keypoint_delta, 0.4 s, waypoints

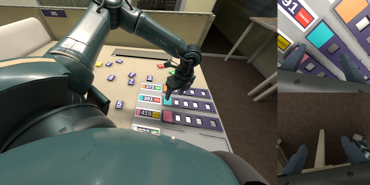R 570 351 110, 1 100 0, -18 0 -98, 72. L 177 384 311, 1 100 -1, 92 0 39, 72. Base. Head 42 49. Camera 462, 0 76 65, 100 0 0

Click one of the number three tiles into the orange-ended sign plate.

R500500500 L426502647494500464509500539 B500500500 E499500
